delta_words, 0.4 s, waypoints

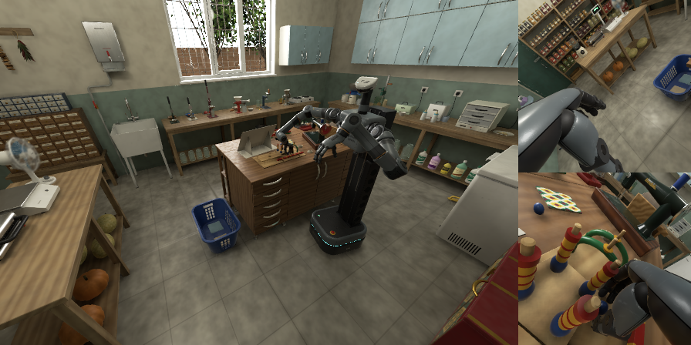R 272 862 1749, -1 100 -1, 81 1 58, 31, tips 17 23 124, 26 70 125, 6 70 125, -13 40 66. L 351 485 919, 0 100 0, 96 0 28, 96, tips 17 13 122, 29 -106 123, 6 -107 125, -18 -107 121. Base. Camera 895, -1 53 85, 100 2 0

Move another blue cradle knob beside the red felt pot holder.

R down 1 tipaway 0 close 9t500505500i500495500m500495500r500501499 L right 0 B500500500
